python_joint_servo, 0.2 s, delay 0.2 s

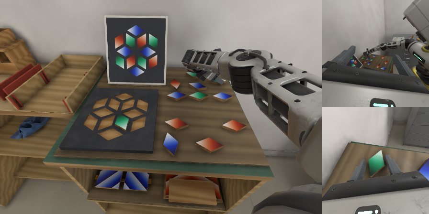R joints 79 30 -108 29 -127 78 106, 576 -548 32, -4 -79 -62, -100 5 0, 57. L joints 74 42 -12 88 -48 86 -47, 402 184 503, -3 -100 -7, -93 5 -37, 110. Torso joints 414. Base. Head -25 43. Camera 115 -35 433, 66 -31 -68, -42 -91 0
right.servo_j([1.382, 0.525, -1.887, 0.507, -2.217, 1.370, 1.847])
right.gripper.move(0.057)
left.servo_j([1.293, 0.730, -0.214, 1.541, -0.831, 1.507, -0.819])
left.gripper.move(0.110)
torso.move(0.414)
base.move(0.000, 0.000, 0.000)
head.move(-0.433, 0.752)

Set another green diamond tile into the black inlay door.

right.servo_j([1.381, 0.524, -1.886, 0.505, -2.217, 1.368, 1.846])
right.gripper.move(0.030)
